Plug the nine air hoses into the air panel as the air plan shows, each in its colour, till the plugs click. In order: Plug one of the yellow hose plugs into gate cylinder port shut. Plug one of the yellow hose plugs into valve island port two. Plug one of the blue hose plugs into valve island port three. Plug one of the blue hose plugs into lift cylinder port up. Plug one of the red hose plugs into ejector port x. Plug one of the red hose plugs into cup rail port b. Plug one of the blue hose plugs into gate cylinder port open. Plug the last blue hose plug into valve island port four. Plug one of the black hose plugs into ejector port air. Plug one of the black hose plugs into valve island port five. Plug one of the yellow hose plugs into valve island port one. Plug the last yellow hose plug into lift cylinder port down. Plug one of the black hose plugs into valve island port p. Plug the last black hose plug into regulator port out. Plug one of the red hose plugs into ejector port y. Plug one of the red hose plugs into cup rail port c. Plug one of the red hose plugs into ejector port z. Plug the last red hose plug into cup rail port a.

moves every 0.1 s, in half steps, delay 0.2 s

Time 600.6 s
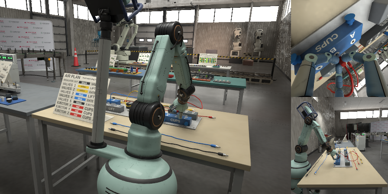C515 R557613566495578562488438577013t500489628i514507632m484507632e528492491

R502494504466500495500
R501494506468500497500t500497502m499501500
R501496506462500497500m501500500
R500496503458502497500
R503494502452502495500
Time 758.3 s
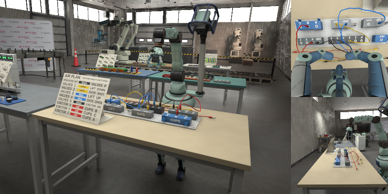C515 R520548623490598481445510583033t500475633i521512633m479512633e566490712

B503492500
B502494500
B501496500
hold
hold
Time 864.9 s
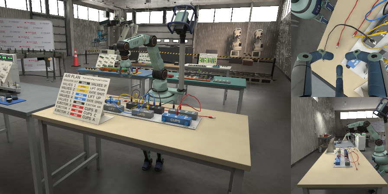C515 R466571670512596527460530413033t500475633i521512633m478513633e509499722

B483467500
B483468499
B485470499
B487474500
B489480500
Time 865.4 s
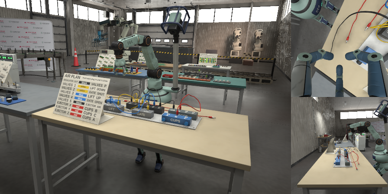C515 R453571686512596527460530413033t500475633i521512633m478513633e497499738

B492486500
B496492500
hold
hold
hold
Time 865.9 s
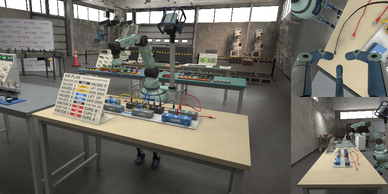C515 R448571692512596527460530413033t500475633i521512633m478513633e492499744

hold
hold
hold
hold
R494502525504478498500
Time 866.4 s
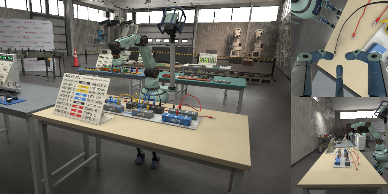C515 R448571692512596527460530413033t500475633i521512633m478513633e492499744

R490506552508454496500
R485512561510440497500
R484520555510436500500
R484528545512434501500
R485532538512432501500
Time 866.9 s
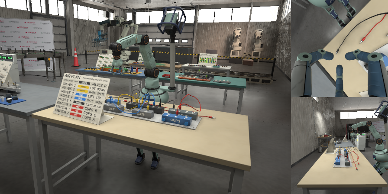C515 R445574704501593536498536407033t500475633i521512633m478513633e496495749

R487536532512432504500
R487540525511432505500
R486544519510430507500
R487548515509432509500
R487550511507432507500
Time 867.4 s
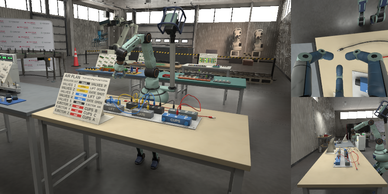C515 R440584712473589537553546428033t500475633i521512633m478513633e501492754

R486552509506432509500
R483556507505432511500
R482562504505434511500
R478574504503442510500
R475584504500454507500
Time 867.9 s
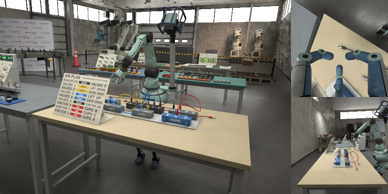C515 R435599714448584517580555476033t500475633i521512633m478513633e504490758

R478584504498474503500
R479574502
R482560501
R487540501
R493520500
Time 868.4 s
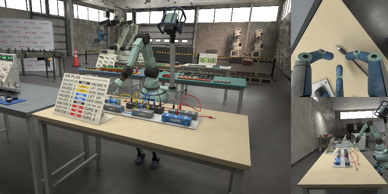C515 R429619714443582505582557494033t500475633i521512633m478513633e496496748

R497504500
hold
R500500500
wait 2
Rt500503500i498499500m503498500
R497502500500496497500t500503498i495497497m505497497
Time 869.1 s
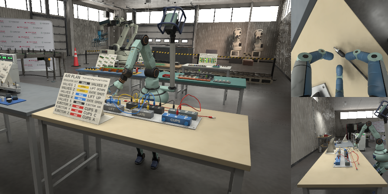C515 R428622714443582505582557493033t500475633i521512633m478513633e494497747

R493504503501490496500t500503500i498499500m503498500
R492506504500490493500t500504498i494496497m506496497
R493506503500490493500t500501501i501500501m500500501
R492506501500490493500t500503498i495497497m505497497
R490506503500490493500t500499502i502502502m498502502
